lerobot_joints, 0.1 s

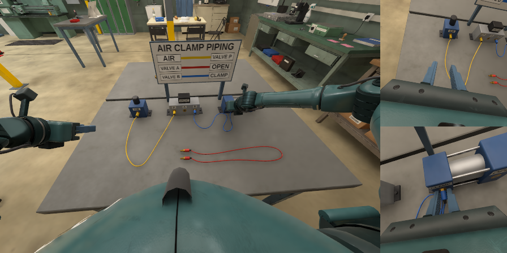R joints 91 42 -121 84 -132 36 74, 639 -272 910, 65 0 -76, -2 -100 -1, 18. L joints 57 98 -64 140 -123 47 47, 409 321 1058, 69 -14 -71, -19 -98 1, 32. Torso joints 448. Base. Head -4 48. Camera 108 -6 1374, 67 -5 -74, -7 -100 0
{"right_j1.pos": 90.8, "right_j2.pos": 42.2, "right_j3.pos": -120.9, "right_j4.pos": 83.9, "right_j5.pos": -132.0, "right_j6.pos": 36.0, "right_j7.pos": 74.3, "right_grip.pos": 16, "left_j1.pos": 57.3, "left_j2.pos": 97.8, "left_j3.pos": -63.7, "left_j4.pos": 139.9, "left_j5.pos": -122.7, "left_j6.pos": 47.0, "left_j7.pos": 46.7, "left_grip.pos": 29, "t1.pos": 448.0, "forward.pos": 0.0, "left.pos": 0.0, "turn_left.pos": 0.0, "pan.pos": -4.0, "tilt.pos": 48.1}

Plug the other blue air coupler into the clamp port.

{"right_j1.pos": 90.9, "right_j2.pos": 42.4, "right_j3.pos": -120.9, "right_j4.pos": 84.0, "right_j5.pos": -132.0, "right_j6.pos": 36.0, "right_j7.pos": 74.3, "right_grip.pos": 29, "left_j1.pos": 57.3, "left_j2.pos": 97.8, "left_j3.pos": -63.7, "left_j4.pos": 139.9, "left_j5.pos": -122.8, "left_j6.pos": 47.0, "left_j7.pos": 46.7, "left_grip.pos": 29, "t1.pos": 448.0, "forward.pos": -0.1, "left.pos": 0.0, "turn_left.pos": 0.0, "pan.pos": -3.9, "tilt.pos": 47.9}
